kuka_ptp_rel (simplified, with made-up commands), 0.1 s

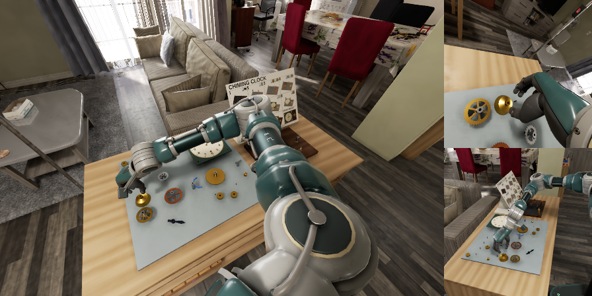R joints 74 49 -96 106 49 -47 44, 547 -91 83, -1 -1 -100, 88 47 -1, 31, tips 15 24 125, 24 70 126, 7 70 126, -10 40 66, -22 39 60. Torso joints 658. Base. Head -49 47. Camera 106 -63 649, 45 -51 -73, -75 -66 0

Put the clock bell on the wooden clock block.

PTP_REL {A1 -0.90, A2 -0.29, A3 -0.06, A4 -0.57, A5 -0.92, A6 0.56, A7 0.27}
GRIP(24.9)
SET_thumb({thumb_x 0.4, thumb_y 3.5, thumb_z -0.5})
SET_index({index_x 0.0, index_y -1.5, index_z -0.5})
SET_middle({middle_x 0.0, middle_y -2.0, middle_z -0.5})
